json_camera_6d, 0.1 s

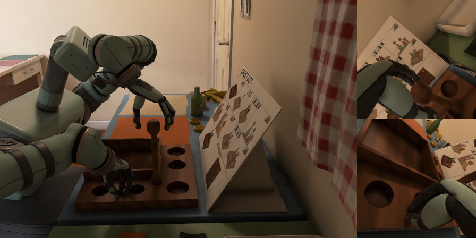R -145 181 754, 2 93 37, 56 -32 77, 5, tips 13 31 103, 18 48 104, 4 50 104. L -63 14 749, 3 93 37, -99 -2 11, 58, tips 13 -4 105, 18 -74 105, 3 -75 105. Base. Camera 482, -2 -93 -37
{"right": {"position": [-0.145, 0.181, 0.754], "rotation": [-0.830, -0.187, 0.525, 0.557, -0.319, 0.767], "gripper": 0.005, "thumb": [0.013, 0.031, 0.103], "index": [0.018, 0.048, 0.104], "middle": [0.004, 0.050, 0.104]}, "left": {"position": [-0.063, 0.014, 0.749], "rotation": [-0.110, 0.370, -0.922, -0.994, -0.017, 0.112], "gripper": 0.058, "thumb": [0.013, -0.004, 0.105], "index": [0.018, -0.074, 0.105], "middle": [0.003, -0.075, 0.105]}, "base": [0.000, 0.000, 0.000]}

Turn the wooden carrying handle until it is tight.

{"right": {"position": [-0.145, 0.187, 0.755], "rotation": [-0.830, -0.187, 0.525, 0.557, -0.317, 0.768], "gripper": 0.010, "thumb": [0.012, 0.029, 0.104], "index": [0.018, 0.050, 0.105], "middle": [0.004, 0.051, 0.105]}, "left": {"position": [-0.062, 0.015, 0.749], "rotation": [-0.111, 0.353, -0.929, -0.994, -0.022, 0.110], "gripper": 0.058, "thumb": [0.013, -0.004, 0.105], "index": [0.018, -0.075, 0.105], "middle": [0.003, -0.075, 0.105]}, "base": [0.000, 0.000, 0.001]}
